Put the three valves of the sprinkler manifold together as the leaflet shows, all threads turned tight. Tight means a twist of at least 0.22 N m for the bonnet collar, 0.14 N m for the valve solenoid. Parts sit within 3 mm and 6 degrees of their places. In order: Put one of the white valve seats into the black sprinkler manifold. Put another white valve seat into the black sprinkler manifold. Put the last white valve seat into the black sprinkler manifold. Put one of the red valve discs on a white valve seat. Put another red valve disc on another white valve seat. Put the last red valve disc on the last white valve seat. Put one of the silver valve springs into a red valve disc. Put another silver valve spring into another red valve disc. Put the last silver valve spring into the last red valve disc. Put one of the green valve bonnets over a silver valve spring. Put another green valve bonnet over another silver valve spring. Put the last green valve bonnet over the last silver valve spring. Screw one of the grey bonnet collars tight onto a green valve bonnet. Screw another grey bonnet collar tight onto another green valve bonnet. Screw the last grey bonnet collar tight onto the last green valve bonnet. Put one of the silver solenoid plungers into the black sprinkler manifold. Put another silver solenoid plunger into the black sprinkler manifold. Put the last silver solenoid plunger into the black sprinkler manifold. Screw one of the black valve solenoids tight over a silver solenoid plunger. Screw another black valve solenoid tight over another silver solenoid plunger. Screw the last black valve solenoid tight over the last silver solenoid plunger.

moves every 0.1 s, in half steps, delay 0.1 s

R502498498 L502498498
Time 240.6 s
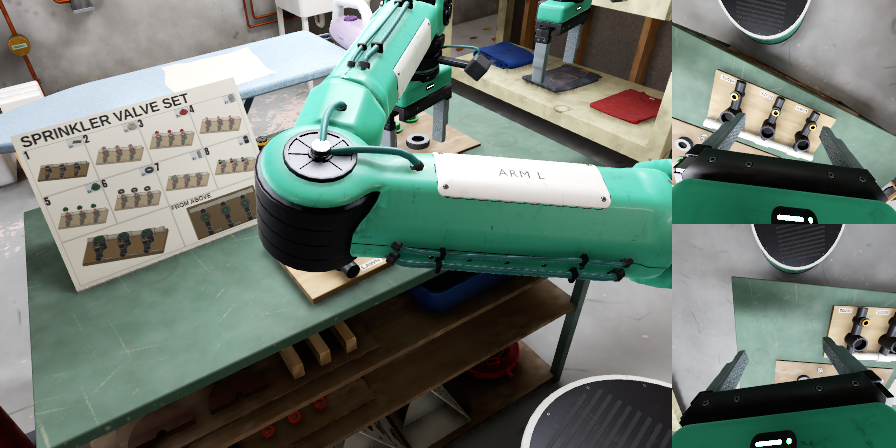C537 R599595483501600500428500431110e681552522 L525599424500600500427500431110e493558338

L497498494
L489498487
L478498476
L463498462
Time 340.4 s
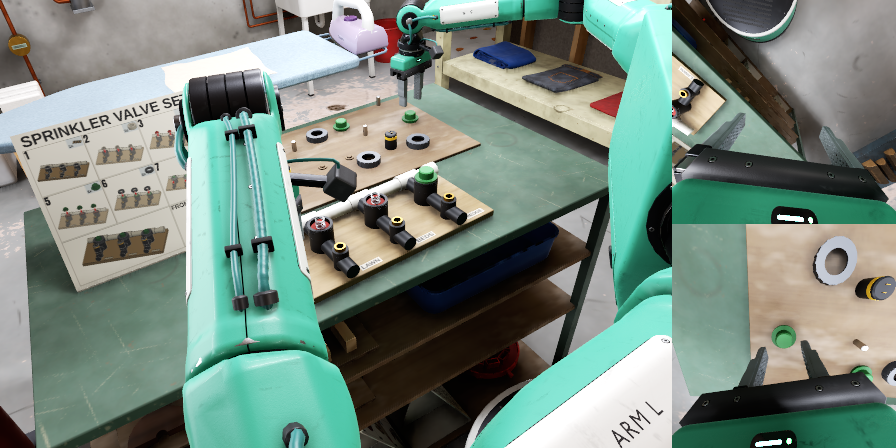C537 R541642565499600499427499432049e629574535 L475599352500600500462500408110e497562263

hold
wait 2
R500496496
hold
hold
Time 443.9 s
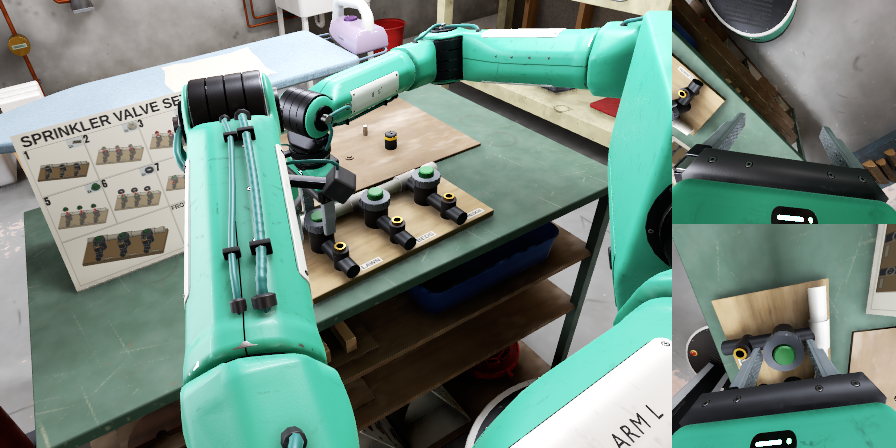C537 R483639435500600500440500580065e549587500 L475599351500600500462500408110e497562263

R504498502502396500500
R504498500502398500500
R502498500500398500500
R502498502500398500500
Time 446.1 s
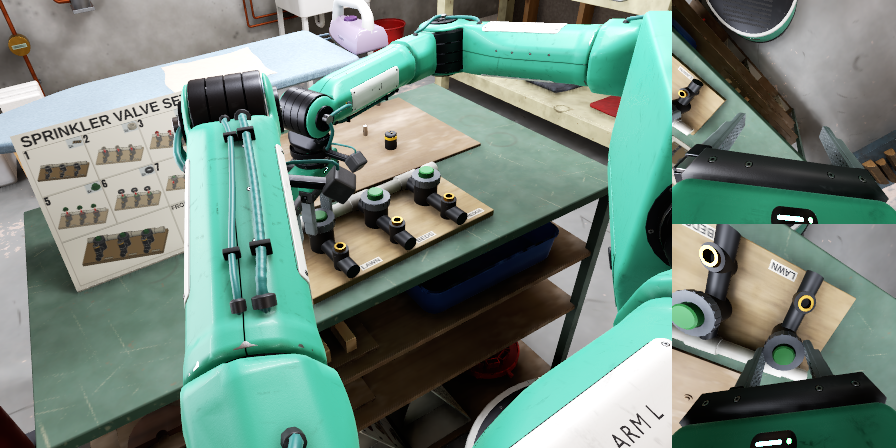C537 R483639435500600500449500414055e549583500 L475599351500600500462500408110e497562263

R502498500498594500500
R502498500498600502500
R502498500498602502500
R502498500498604502500e500502500
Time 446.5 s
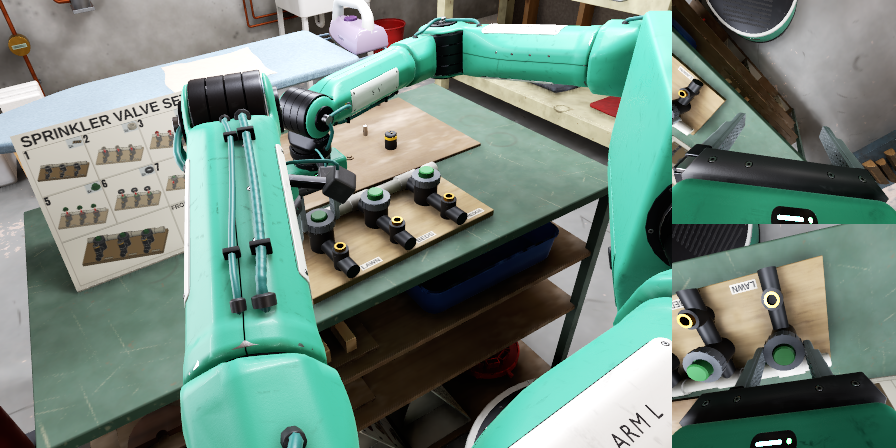C537 R483639435500600500408500462055e549584500 L475599352500600500462500408110e497562263

R502498500498604502500
R502498500500602502500
R502498500500602502500
R502498500500604502500
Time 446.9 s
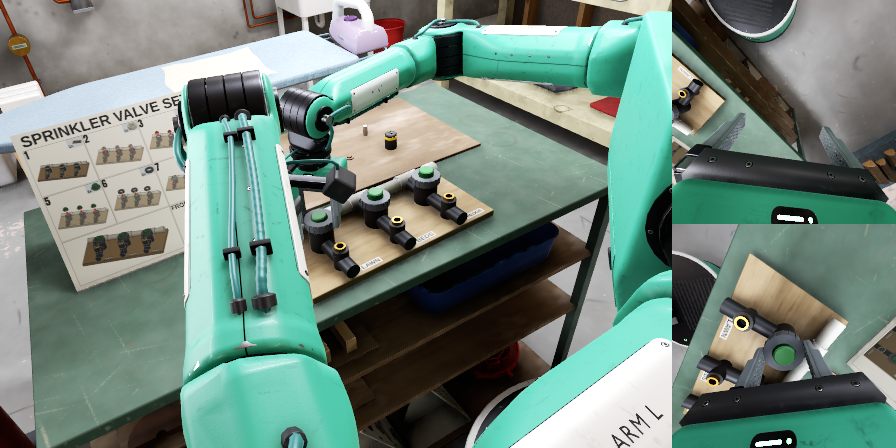C537 R483639435501600500408500538055e549585500 L475599352500600500462500408110e497562263

R502498502498604502500
R502498502498604502500
R502498502500602500500
R502498500500602500500
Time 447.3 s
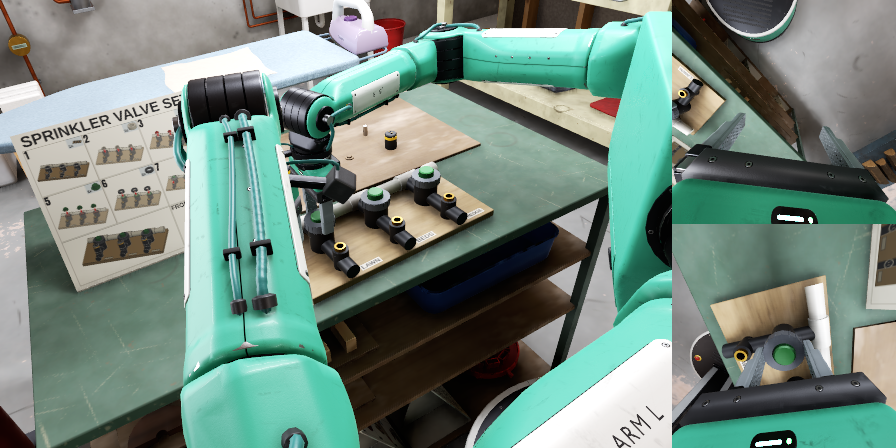C537 R483639435500600500462500593055e550587500 L475599351500600500462500408110e497562263

R502498500500604500500
R502498502498604500500
R502498502498602502500
R502498502498604502500
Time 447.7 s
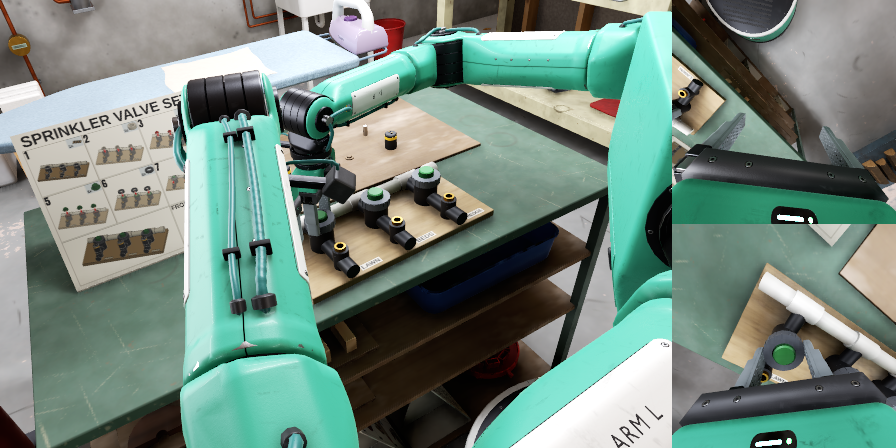C537 R483639435500600500539500592055e550589500 L475599351500600500462500408110e497562263

R502498502498604502500
R502498502498604500500
R502498502498602502500
R502500502500602502500
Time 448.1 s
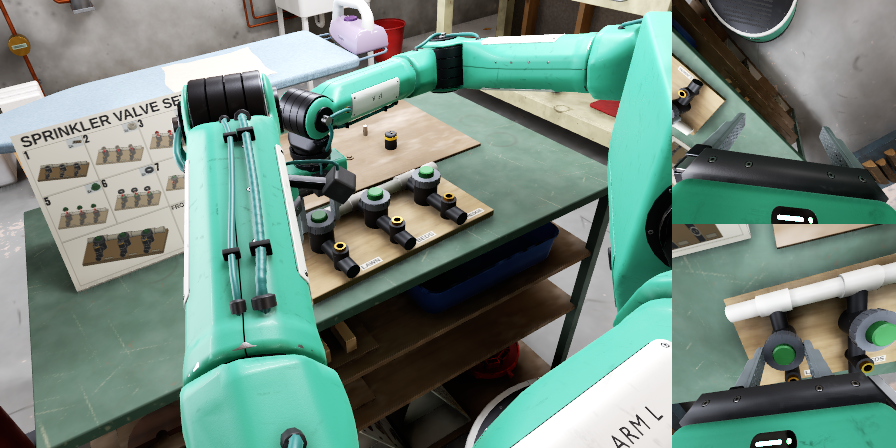C537 R483639435500600500593500537055e550592499 L475599351500600500462500408110e497562263

R502500502500600500500
R502500502500582502500
R502500502500558502510
R502498502500532500500
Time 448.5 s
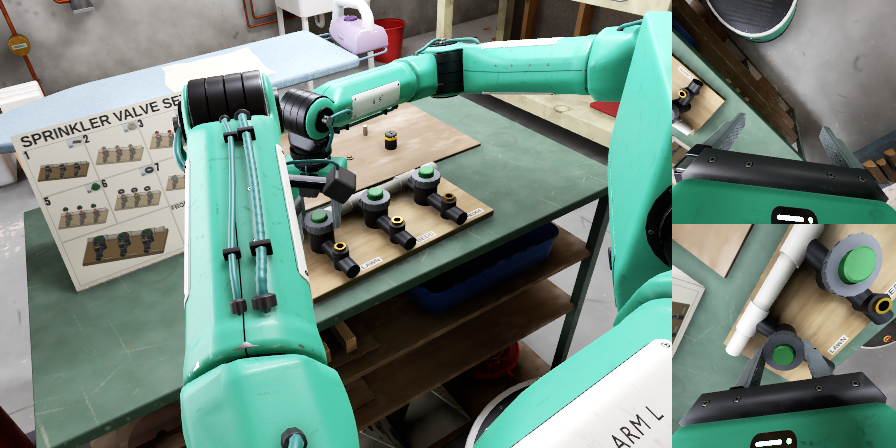C537 R483639435500600500595500468059e550595499 L475599351500600500462500408110e497562263

hold
hold
R502500500500496502500
R502500500500478502500
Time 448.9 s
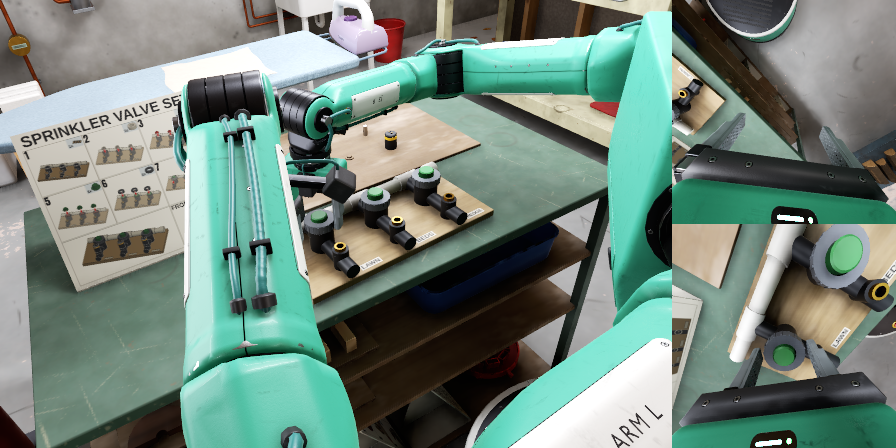C537 R483639435500600500593500463065e550595499 L475599352500600500462500408110e497562263

R504498500500454500500
R504498500500428500500
R502498500500406500500
R502498500500398500500
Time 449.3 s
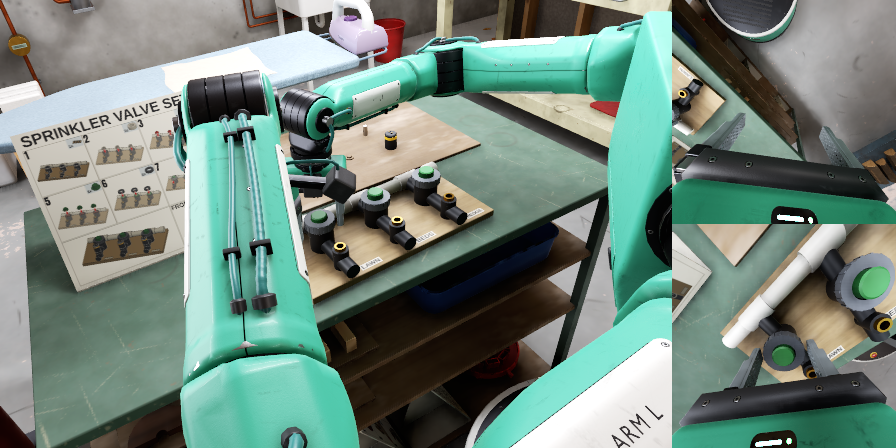C537 R483639435500600500600500505065e550594499 L475599351500600500462500408110e497562263

R502496500502398500500
R502498502502398500500
R502498500500396500500
R502498502500396500500
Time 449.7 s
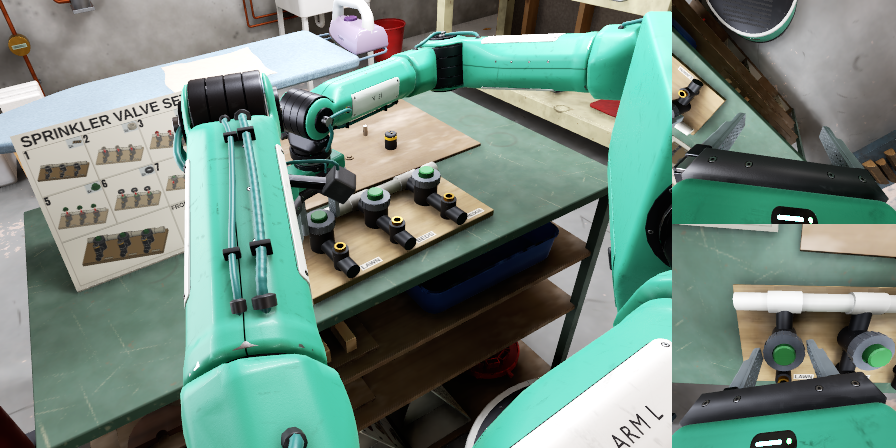C537 R483639435500600500560500580065e549591499 L475599351500600500462500408110e497562263

R502498502500396502500
R502498500500398502500
R504498500500398500500
R504498500502396500500
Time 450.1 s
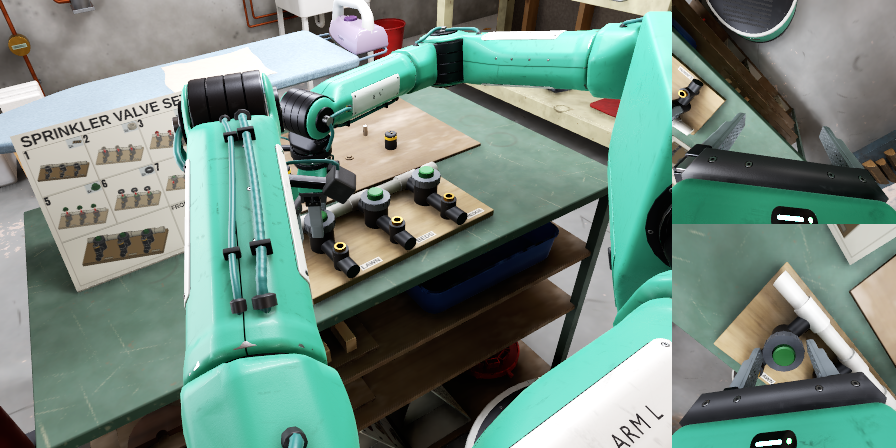C537 R483639435500600500495500600065e550589500 L475599351500600500462500408110e497562263

R502498500502396500500
R502498500500398500500
R502498500500398500500
R502498502500396500500
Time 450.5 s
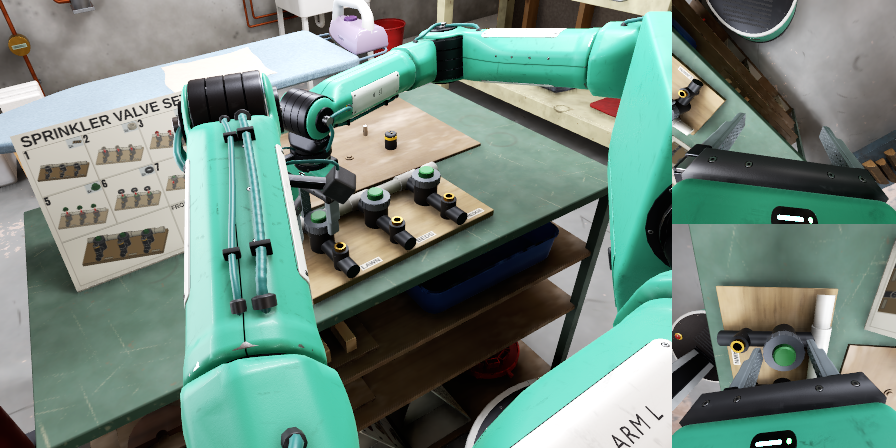C537 R483639435500600500419500559065e549586500 L475599351500600500462500408110e497562263

R502498500500398500500
R502498500500398500500
R502498500502396500500
R502498502502396500500
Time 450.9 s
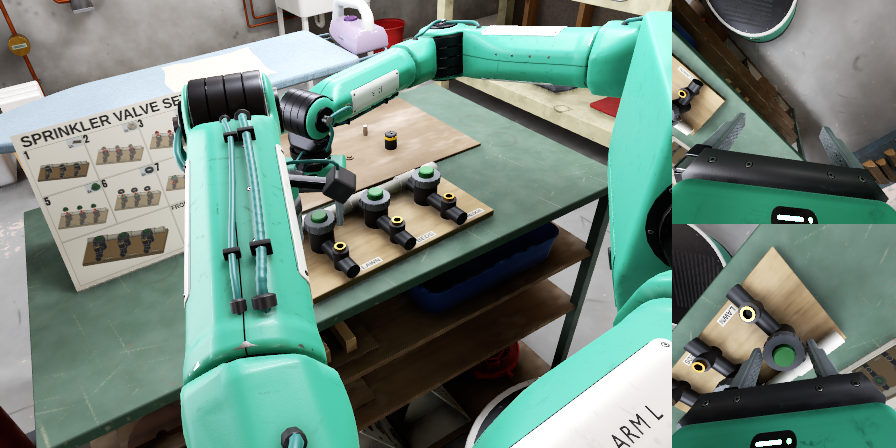C537 R483639435500600500401500485065e549585500 L475599351500600500462500408110e497562263

R504498502500398500500
R504498502500398500500
R502498500500400500500
R502498500500418500500
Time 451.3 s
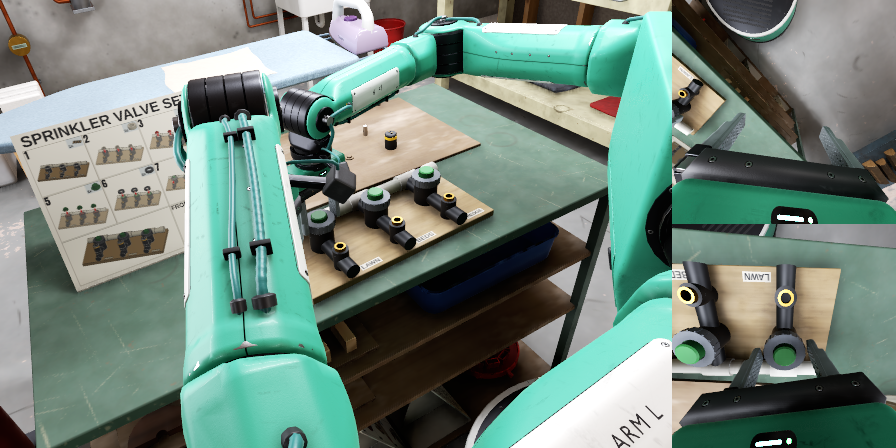C537 R483639435500600500440500420065e549584501 L475599352500600500462500408110e497562263

R502498500500442500500
R502498500500470500500
R502498500500490500500
hold
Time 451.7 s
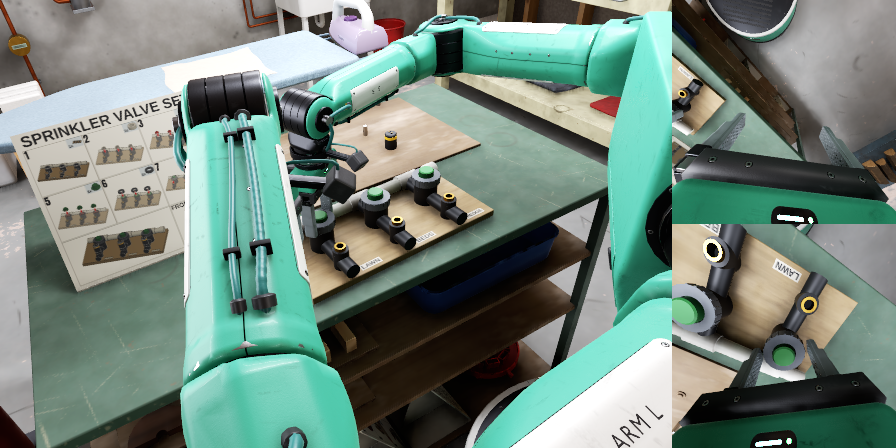C537 R483639435500600500464500407065e549583501 L475599351500600500462500408110e497562263

R502498502500500502482
hold
hold
R504498500
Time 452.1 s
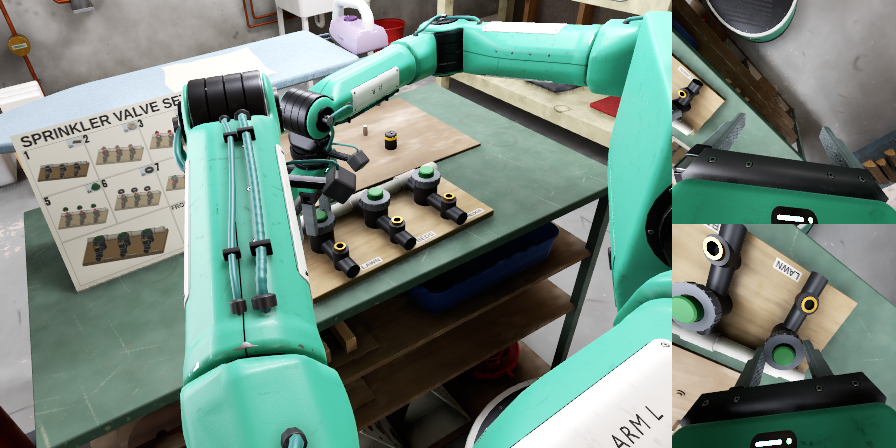C537 R483639435500600500465500406056e549583501 L475599351500600500462500408110e497562263

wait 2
R504498500500522500500
R504498500500548500500
R504498500500574500500
R504498500498594500500
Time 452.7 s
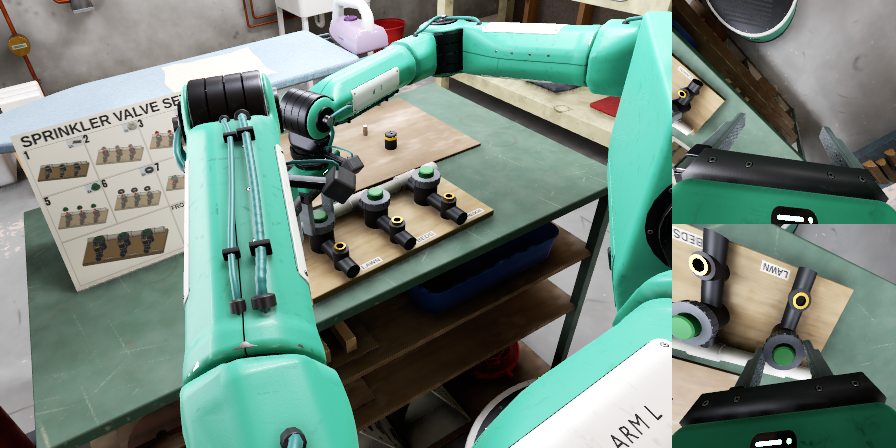C537 R483639435500600500443500418056e549583501 L475599351500600500462500408110e497562263

R504498500498602500500e498500498
R504498500498602500500
R502500500498602500500
R502500500498604500500
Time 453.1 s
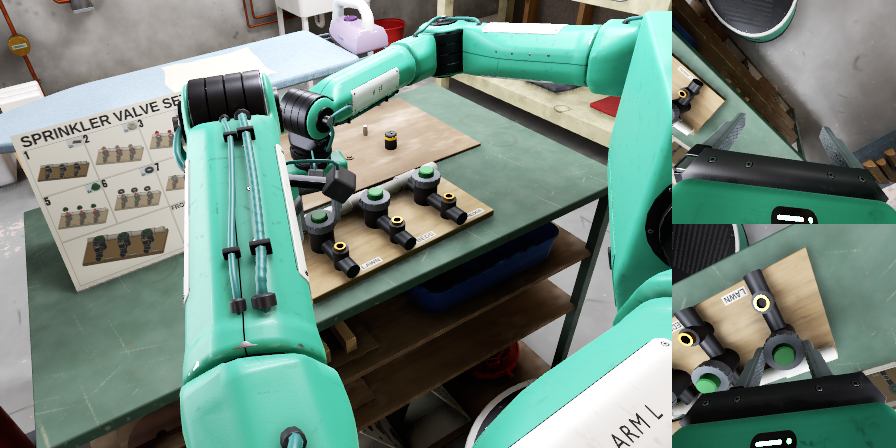C537 R483639435500600500402500480056e549584501 L475599351500600500462500408110e497562263

R502498500498604500500
R502498500498604500500
R502498500500602502500
R502498500500604500500
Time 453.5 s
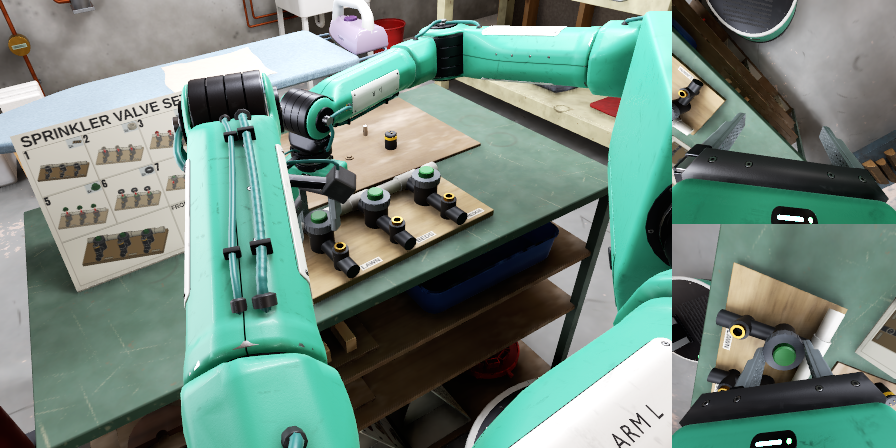C537 R483639435500600500417500556056e549586500 L475599352500600500462500408110e497562263

R502498500498604500500
R502498500498602502500
R500500500498602502500
R500500500498604500500
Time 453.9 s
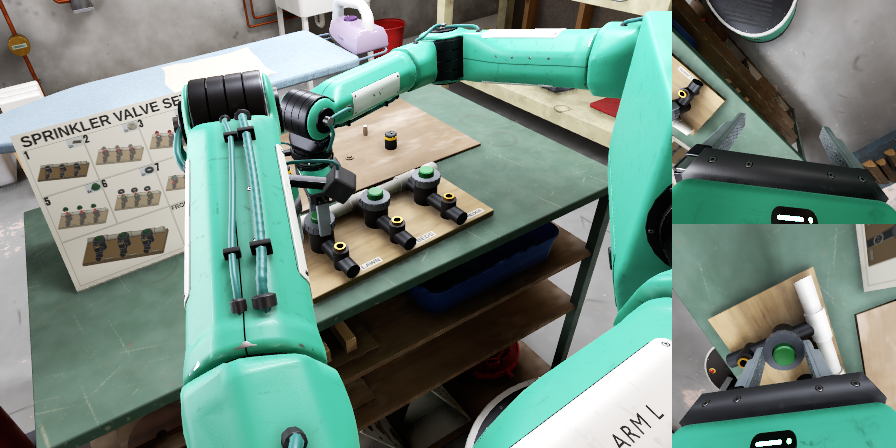C537 R483640435500600500490500600056e550588500 L475599351500600500462500408110e497562263

R500500500498604500500
R500500502498602502500
R500500502498604502500
R502500502498604502500
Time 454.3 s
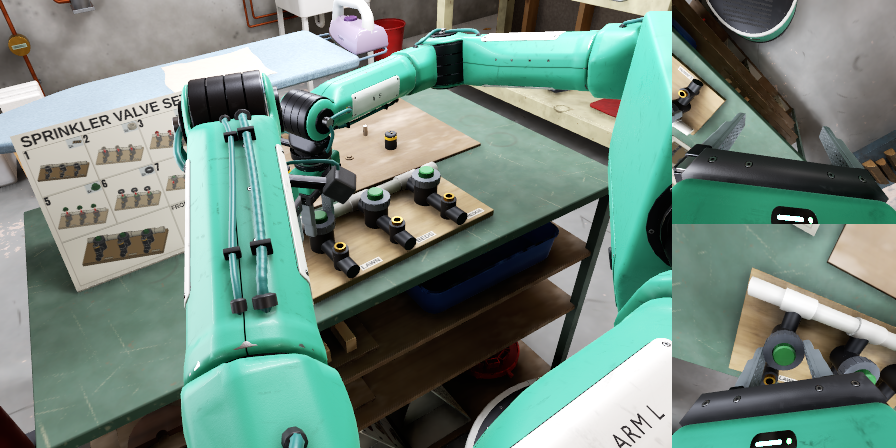C537 R483640435500600501556499583056e549590500 L475599351500600500462500408110e497562263

R502500502498604502500
R502500502498604502500
R502500502498602502500
R502500502498600502500
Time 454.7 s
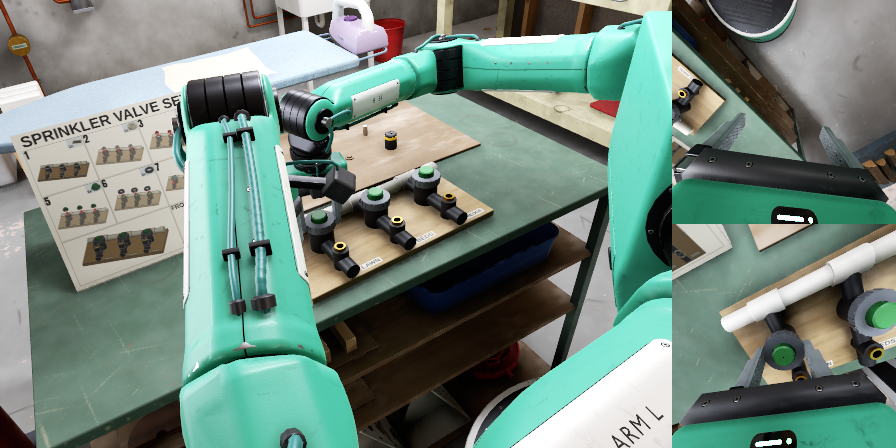C537 R483640435501600500598499518056e550592499 L475599351500600500462500408110e497562263

R502500502500582502500
R502498502500558502510
R502498502500530502500
hold
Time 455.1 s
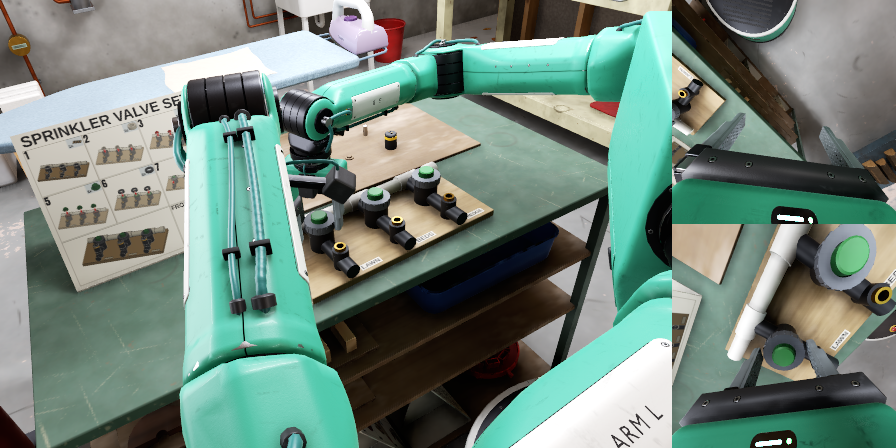C537 R483640435500600500594500465066e550595499 L475599351500600500462500408110e497562263

hold
R504500500500496500500
R504498500500478500500
R502498500500456500500
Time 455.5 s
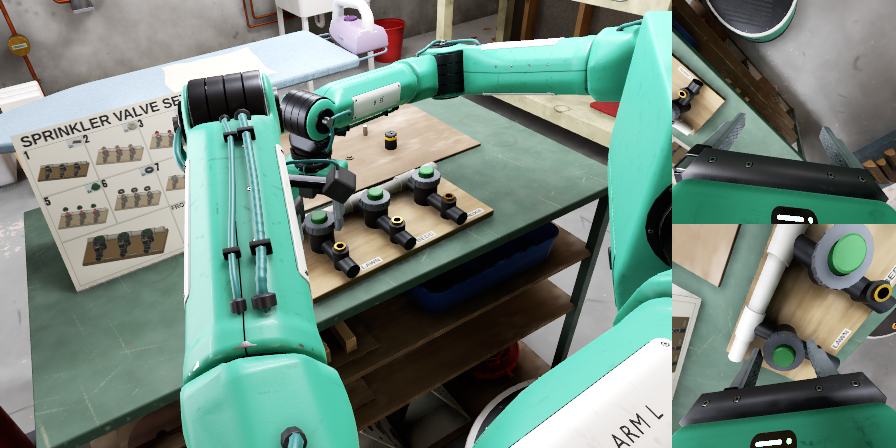C537 R483640435500600500594500467066e550595499 L475599351500600500462500408110e497562263

R502498502502428500500
R502498500502406500500
R502498500500400500500
R502498500500398500500
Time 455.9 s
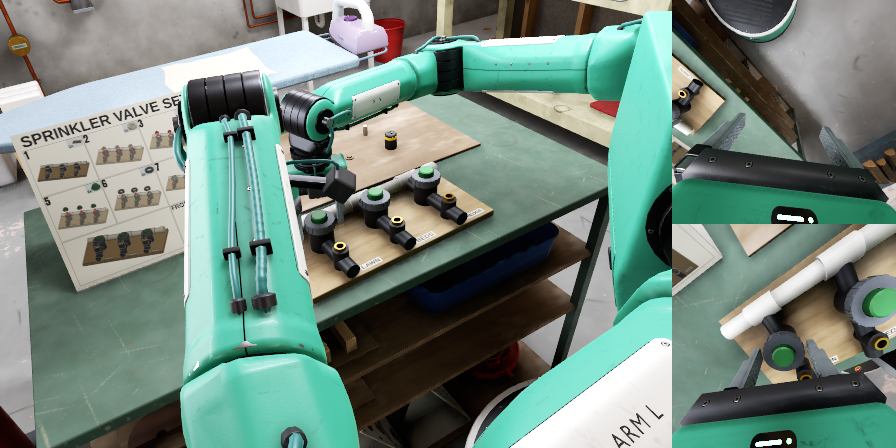C537 R483640435500600500594500533066e550593499 L475599351500600500462500408110e497562263

R502498502500396502500
R502498502500396502500
R502498500502398500500
R502498500502398500500
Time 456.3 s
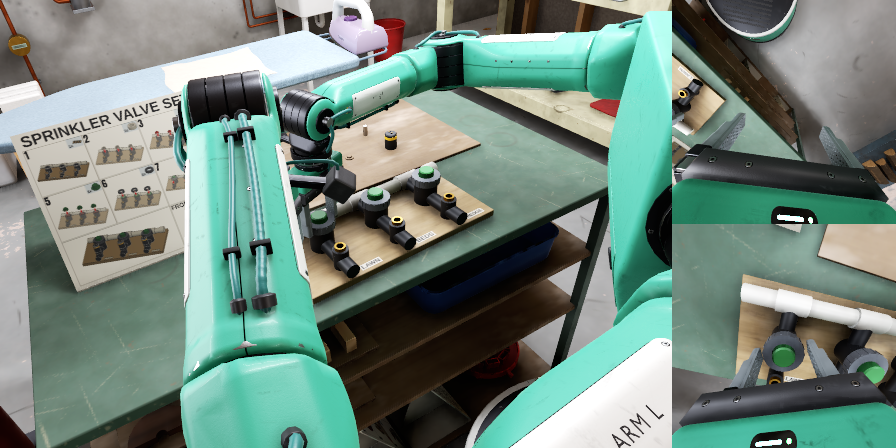C537 R483640435500600500543500590066e550590500 L475599352500600500462500408110e497562263

R502498500500396500500
R504498500500396500500
R504498500500398500500
R502498502500398500500
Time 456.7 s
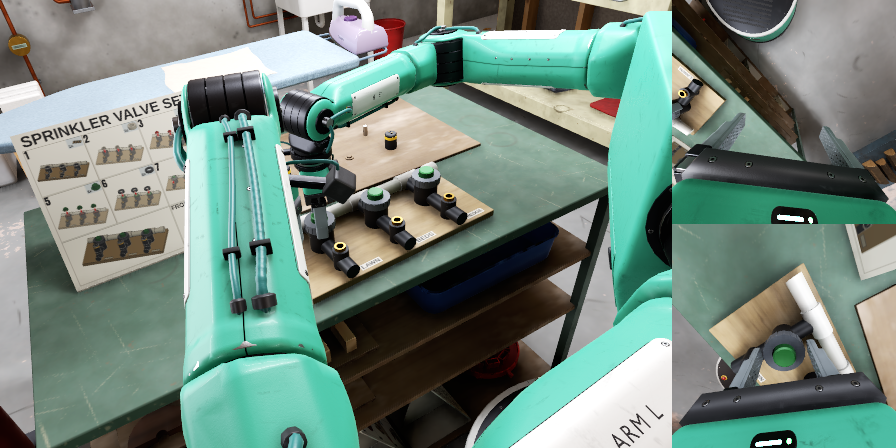C537 R483640435500600500475500597066e550588500 L475599351500600500462500408110e497562263

R502498502500396502500
R502498500500396502500
R502498500502398500500
R502498500502398500500
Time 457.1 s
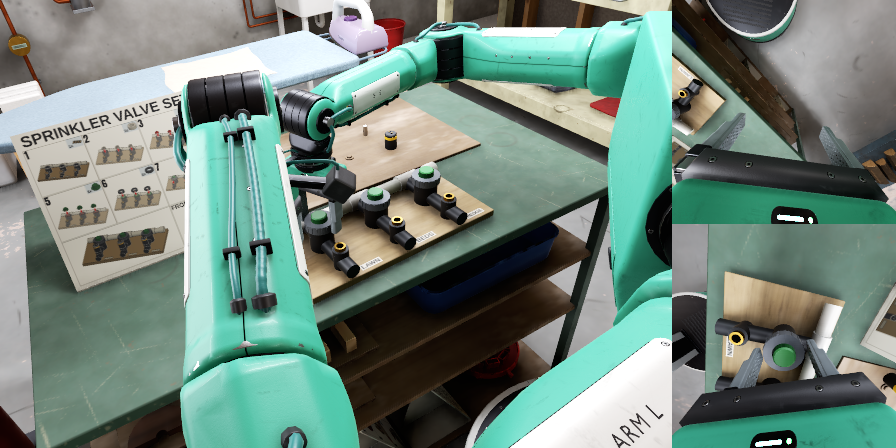C537 R483640435500600500409500542066e550586500 L475599352500600500462500408110e497562263

R502498500500398500500
R502498500500396500500
R502498502502396500500
R502498502502398500500
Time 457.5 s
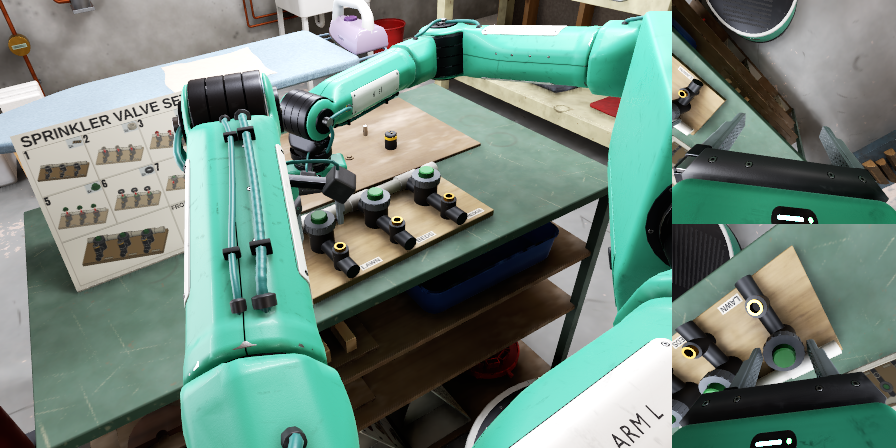C537 R483640435500600500403500475066e549585500 L475599351500600500462500408110e497562263

R502498500500398500500
R502498500500400500500
R504498500500418500500
R504498500500442500500
